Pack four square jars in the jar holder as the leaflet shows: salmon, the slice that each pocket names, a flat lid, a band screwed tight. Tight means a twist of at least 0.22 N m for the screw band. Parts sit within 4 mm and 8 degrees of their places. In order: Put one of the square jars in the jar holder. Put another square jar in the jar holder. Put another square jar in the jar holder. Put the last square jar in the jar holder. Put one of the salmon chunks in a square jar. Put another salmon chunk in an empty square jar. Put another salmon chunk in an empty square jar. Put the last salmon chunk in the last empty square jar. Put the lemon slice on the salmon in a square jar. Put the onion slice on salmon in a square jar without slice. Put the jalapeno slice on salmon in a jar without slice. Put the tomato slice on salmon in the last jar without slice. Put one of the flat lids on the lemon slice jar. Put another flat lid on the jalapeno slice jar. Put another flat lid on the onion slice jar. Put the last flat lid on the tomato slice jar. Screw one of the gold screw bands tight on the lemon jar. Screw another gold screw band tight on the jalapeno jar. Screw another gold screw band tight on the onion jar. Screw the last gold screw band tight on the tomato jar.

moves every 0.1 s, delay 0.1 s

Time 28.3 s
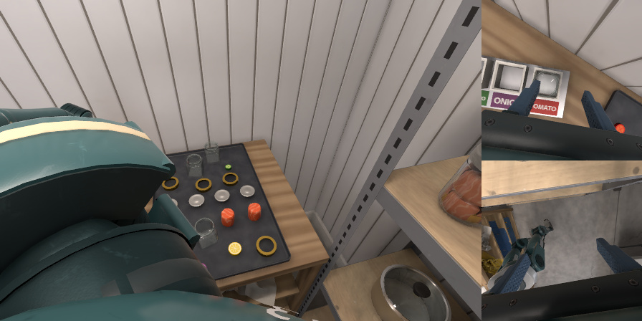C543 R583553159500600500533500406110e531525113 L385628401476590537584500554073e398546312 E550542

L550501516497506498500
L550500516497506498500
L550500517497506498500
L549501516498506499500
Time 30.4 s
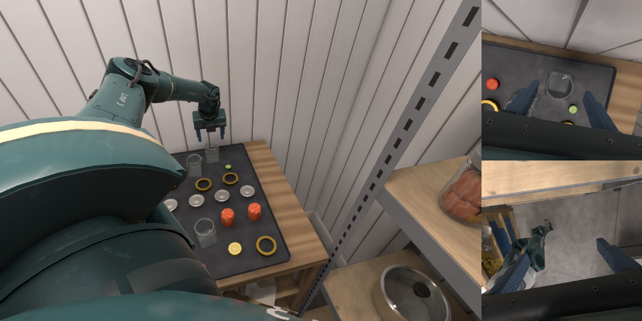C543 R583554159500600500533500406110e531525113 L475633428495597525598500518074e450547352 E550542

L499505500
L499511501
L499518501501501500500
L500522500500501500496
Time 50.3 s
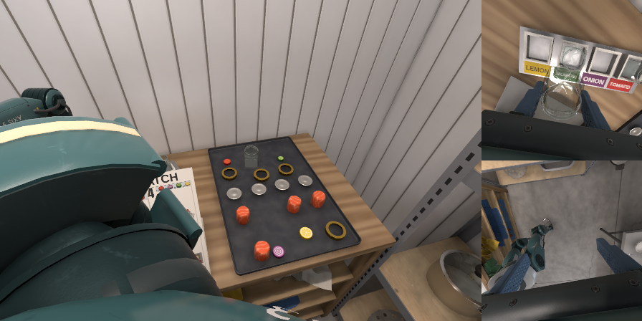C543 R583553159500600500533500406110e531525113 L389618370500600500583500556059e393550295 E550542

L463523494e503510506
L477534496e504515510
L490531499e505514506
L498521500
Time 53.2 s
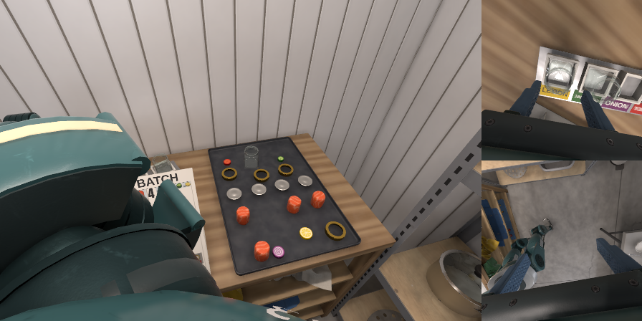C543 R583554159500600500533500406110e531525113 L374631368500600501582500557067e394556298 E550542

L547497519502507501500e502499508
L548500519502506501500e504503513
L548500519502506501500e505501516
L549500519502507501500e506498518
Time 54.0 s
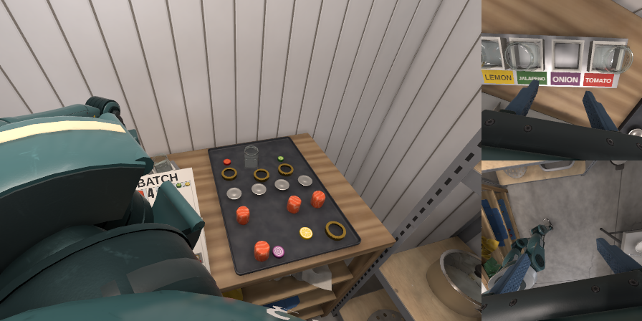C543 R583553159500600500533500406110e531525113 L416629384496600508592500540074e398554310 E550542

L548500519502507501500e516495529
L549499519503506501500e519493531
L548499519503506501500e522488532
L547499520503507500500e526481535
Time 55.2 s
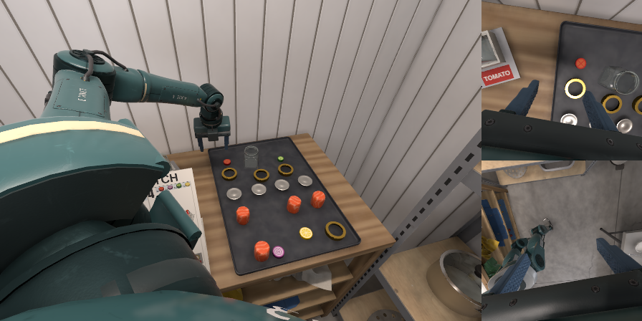C543 R583554159500600500533500406110e531525113 L482629408498598520599500511074e436542348 E550542

L548501519503507500500
L546504518503506500500
L544506517503506500500
L531508512502504500500
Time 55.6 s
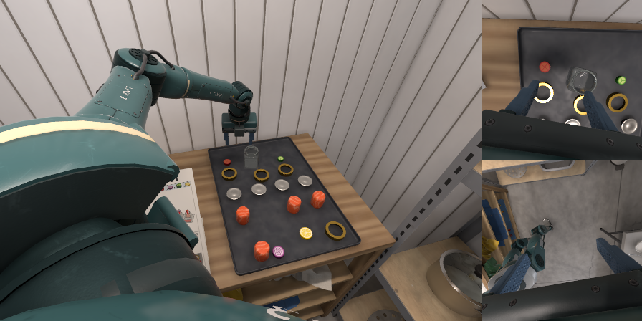C543 R583554159500600500533500406110e531525113 L502629415499597523600500502074e457544354 E550542

L517508507501502500500
L507505503
hold
hold
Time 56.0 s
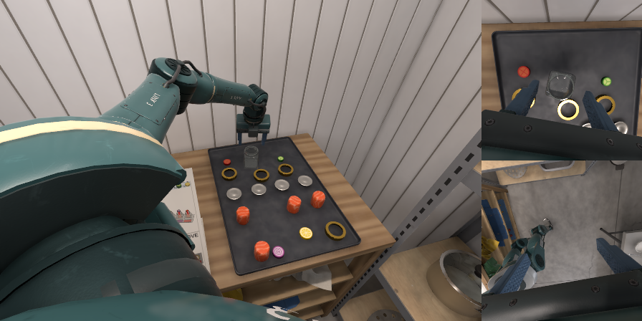C543 R583554159500600500533500406110e531525113 L514633419500597525600500497074e468548354 E550542

hold
hold
L499500501
hold
hold
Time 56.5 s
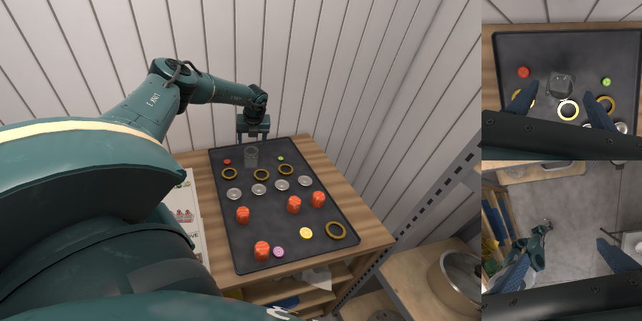C543 R583554159500600500533500406110e531525113 L513633420501597526600500497074e468548354 E550542

hold
L500506500
L500512500500501500500
L500518500
L500523500501501499496
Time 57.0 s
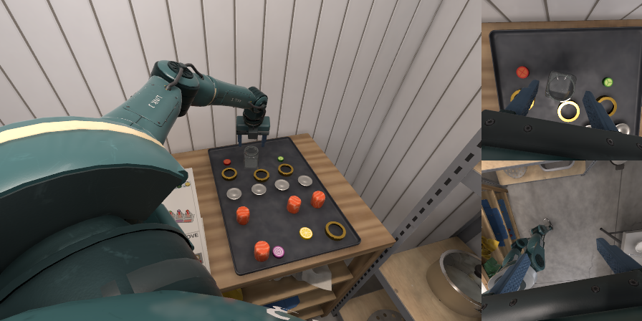C543 R583554159500600500533500406110e531525113 L513636419501597525600500496074e469550354 E550542

L500524500
L500522500500500500500
L501518500
L500513500
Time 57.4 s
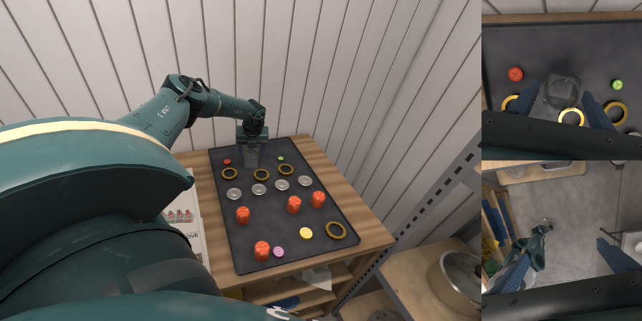C543 R583554159500600500533500406110e531525113 L513644420502597526600500496070e473556353 E550542

L500507500
hold
L500500500
L500500500500500500484
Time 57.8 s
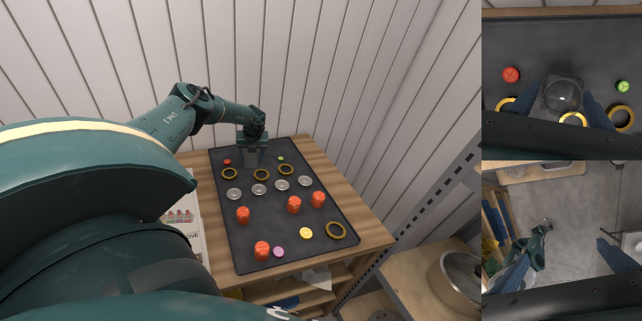C543 R583554159500600500533500406110e531525113 L514649419501597526600500496070e475559352 E550542

hold
L500500500
hold
L500498500
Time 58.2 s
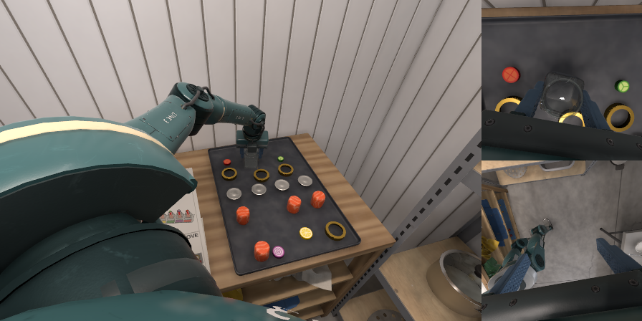C543 R583554159500600500533500406110e531525113 L514649420501597526600500496058e475559352 E550542

L500491500500500500495
L500483500
L500480500
L500481500
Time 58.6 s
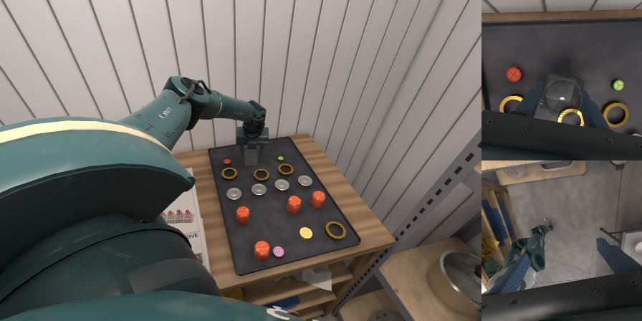C543 R583554159500600500533500406110e531525113 L514646419501597526600500496058e473556353 E550542

L499488500
hold
L500499500
hold
hold
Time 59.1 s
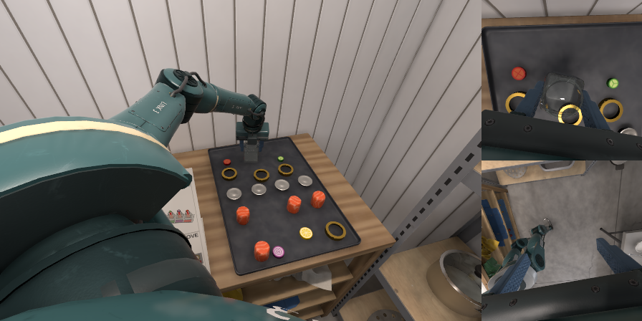C543 R583554159500600500533500406110e531525113 L513640419501597526600500496058e470553353 E550542

hold
L501500500
hold
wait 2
L500492500
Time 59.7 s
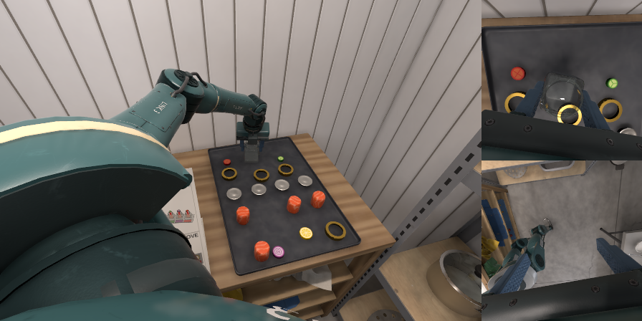C543 R583554159500600500533500406110e531525113 L514641419501597526600500496058e470553353 E550542

L498483499
L491470498500502500500
L483463495500504500500
L472465492500507500500
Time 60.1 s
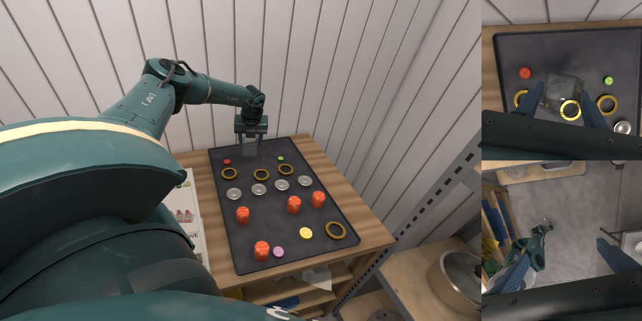C543 R583554159500600500533500406110e531525113 L511631419502597526600500493058e465548354 E550542

L463472490499510500500
L456480489499511500500
L453488488500512500500
L452494488500512500500
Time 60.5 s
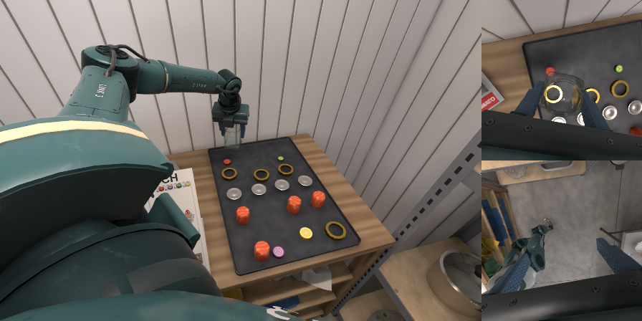C543 R583554159500600500533500406110e531525113 L494620415506597525598500479058e444542351 E550542

L452497488499512500500
L452499487499512500500
L452500487500512500500
L451500487500512500500
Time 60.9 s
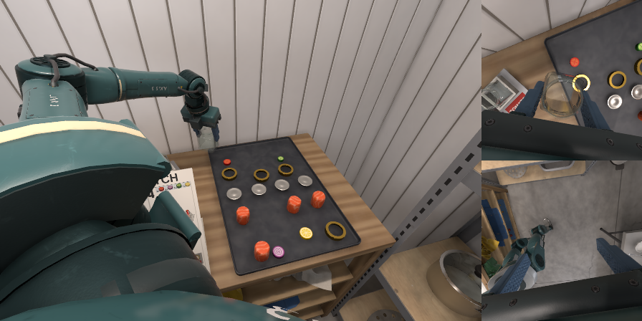C543 R583554159500600500533500406110e531525113 L472618410510597524592500460058e424543341 E550542

L452500487500512500500e471509472
L452500488499512500500
L452500487499513500500
L451500487500513500500
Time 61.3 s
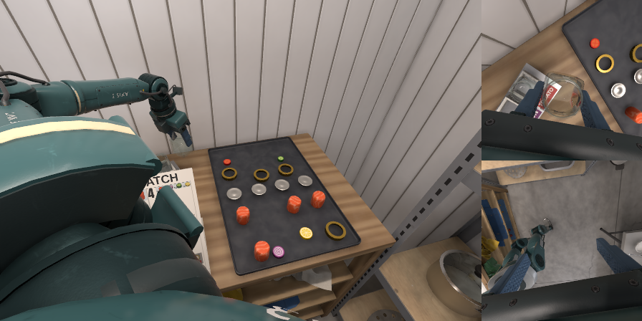C543 R583553159500600500533500406110e531525113 L451618405515597521583499444058e411546329 E550542

L451500487500512500500e483507476
L452500488500512500500e486509477
L452501487500512500500
L452504487500512501500
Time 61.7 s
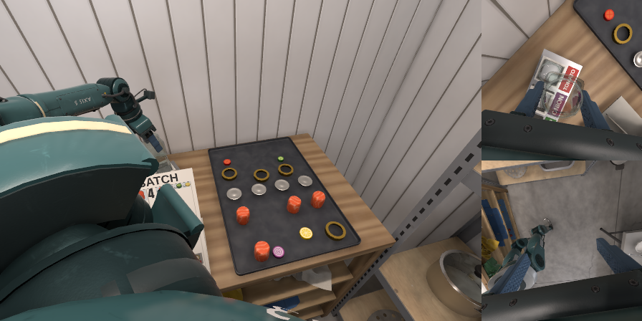C543 R583554159500600500533500406110e531525113 L429619399519596518571499429058e403549318 E550542

L455510488500512501500
L467524491500509500500e500511498
L479534495500505500500
L490530498500503500500
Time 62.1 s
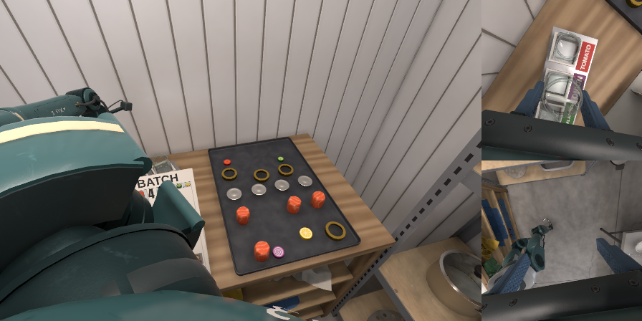C543 R583554159500600500533500406110e531525113 L411627395521596515559499419058e400553314 E550542

L497519499
L500509500
hold
hold
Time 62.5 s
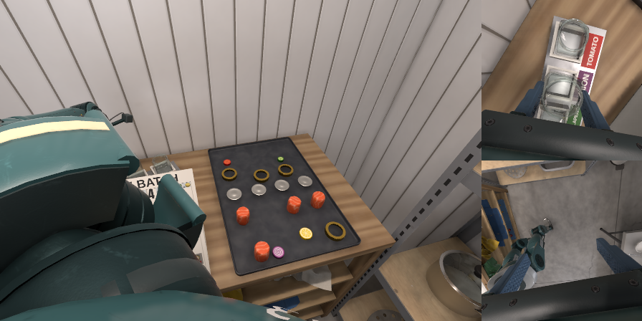C543 R583554159500600500533500406110e531525113 L410635395522597515558500418058e402556316 E550542

hold
L501504500
L501510499
L501515499
L501518500
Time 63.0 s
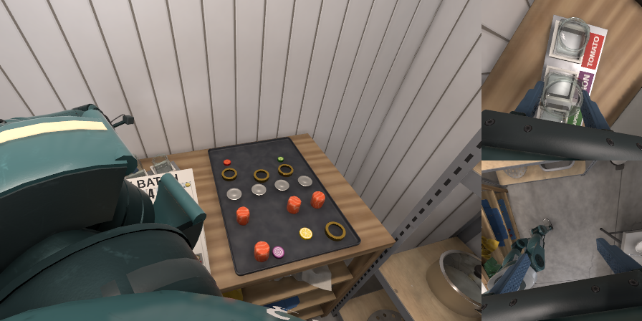C543 R583554159500600500533500406110e531525113 L410637395522597515558499418058e403556317 E550542

L501518500
L500515500
L500513499
L501510500
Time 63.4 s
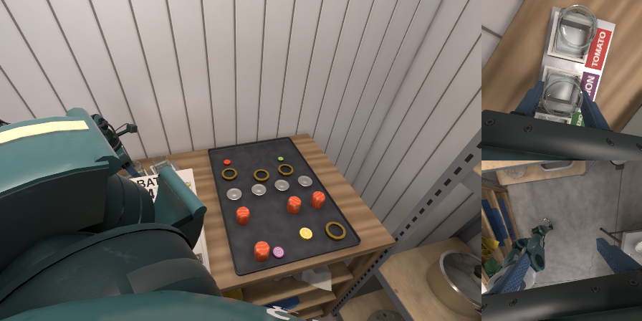C543 R583554159500600500533500406110e531525113 L410645395521597515558500418058e405559319 E550542

L501505500
L500501499500500500515
L500500499500500500509
hold
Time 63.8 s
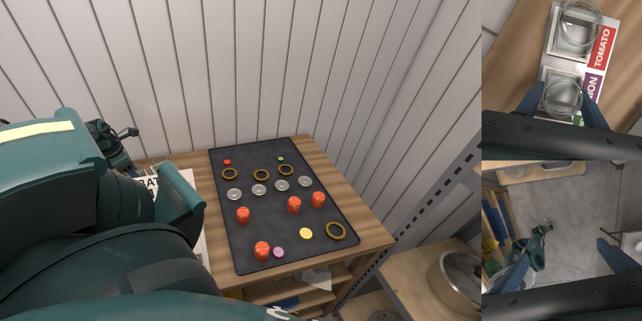C543 R583554159500600500533500406110e531525113 L410648395521597515558500418058e406560320 E550542

L500500500
hold
hold
L500491500
L500480500e493492493
